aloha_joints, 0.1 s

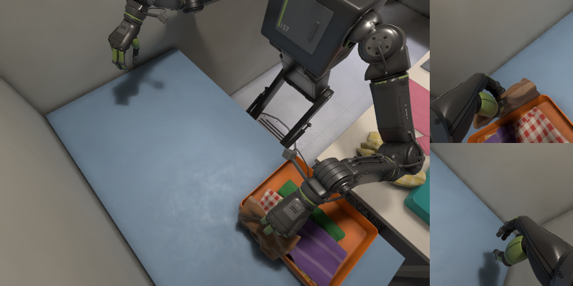R joints 32 49 -11 104 54 -76 6, 540 -333 216, 15 4 -99, 96 25 15, 29, tips 15 25 124, 24 69 126, 6 69 125, -10 40 66, -22 39 60. L joints 26 53 -17 106 42 -70 25, 531 352 158, 11 0 -99, -99 0 -11, 0, tips 16 -42 122, 24 -56 125, 5 -55 125, -11 -42 56, -22 -42 51. Torso joints 439. Base. Camera 745 315 830, -34 -32 -88, -76 65 5
[0.453, 0.922, -0.305, 1.853, 0.734, -1.230, 0.436, 0.00, 0.016, -0.042, 0.122, 0.024, -0.056, 0.125, 0.005, -0.055, 0.125, -0.011, -0.042, 0.056, -0.022, -0.042, 0.051, 0.560, 0.854, -0.189, 1.818, 0.939, -1.328, 0.101, 0.30, 0.015, 0.025, 0.124, 0.024, 0.069, 0.126, 0.006, 0.069, 0.125, -0.010, 0.040, 0.066, -0.022, 0.039, 0.060, 0.439, 0.000, 0.000, 0.000]

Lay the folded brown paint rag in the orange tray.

[0.368, 0.963, -0.266, 1.927, 0.729, -1.207, 0.476, 0.00, 0.018, -0.060, 0.114, 0.021, -0.044, 0.120, 0.005, -0.044, 0.119, -0.011, -0.043, 0.056, -0.022, -0.041, 0.051, 0.560, 0.853, -0.190, 1.818, 0.939, -1.328, 0.101, 0.30, 0.015, 0.025, 0.124, 0.024, 0.069, 0.126, 0.006, 0.069, 0.125, -0.010, 0.040, 0.066, -0.021, 0.039, 0.060, 0.439, 0.000, 0.000, 0.000]
